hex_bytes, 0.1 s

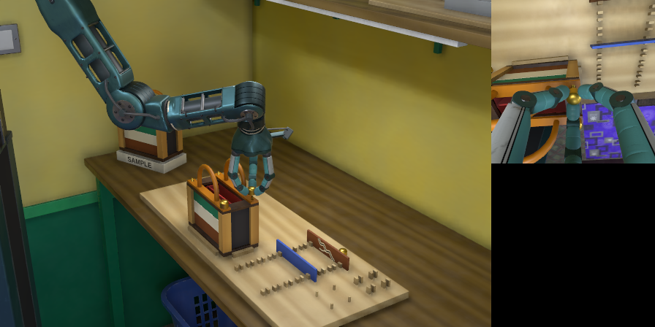R 9 637 1349, -1 100 0, -9 0 -100, 14, tips 0 -14 152, 14 8 152, -14 8 153. Base. Camera 813, 0 39 92, 100 1 0

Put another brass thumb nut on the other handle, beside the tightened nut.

800800800800800800FF8800800800800800800800800800800800800
